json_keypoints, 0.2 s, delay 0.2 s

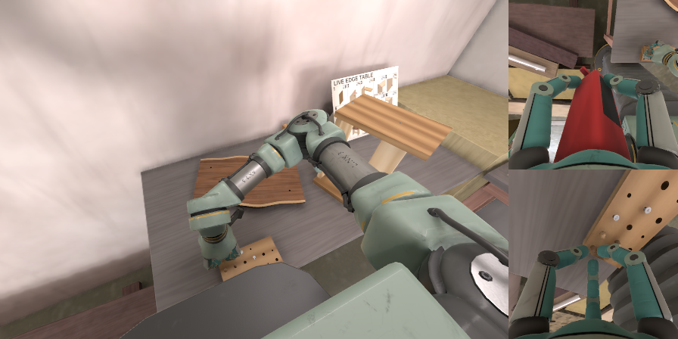R 339 -39 930, 0 0 -100, -100 -1 0, 16, tips 0 -16 146, 14 7 146, -14 8 146. L 377 289 1362, 2 1 -100, 51 -86 0, 39, tips 0 24 145, 19 -17 146, -31 -9 146. Base. Head -24 47. Camera 99 -31 1532, 62 -28 -73, -41 -91 0
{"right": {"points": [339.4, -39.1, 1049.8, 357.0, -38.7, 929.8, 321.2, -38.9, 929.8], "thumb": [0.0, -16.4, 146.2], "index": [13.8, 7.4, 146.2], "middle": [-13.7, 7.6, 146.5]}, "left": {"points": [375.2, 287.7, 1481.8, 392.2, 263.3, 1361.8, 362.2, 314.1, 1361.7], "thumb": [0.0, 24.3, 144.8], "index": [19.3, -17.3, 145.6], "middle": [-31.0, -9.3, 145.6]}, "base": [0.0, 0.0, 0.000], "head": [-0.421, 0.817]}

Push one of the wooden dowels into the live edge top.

{"right": {"points": [339.1, -37.9, 1033.1, 357.9, -39.0, 913.1, 320.7, -39.2, 913.0], "thumb": [0.0, -16.7, 146.4], "index": [14.5, 8.0, 146.5], "middle": [-13.8, 8.4, 146.7]}, "left": {"points": [375.1, 287.4, 1482.8, 388.2, 269.6, 1362.8, 365.9, 307.4, 1362.8], "thumb": [0.0, -7.7, 124.9], "index": [-19.7, 6.8, 113.5], "middle": [15.0, 12.6, 113.6]}, "base": [0.0, 0.1, 0.000], "head": [-0.418, 0.818]}
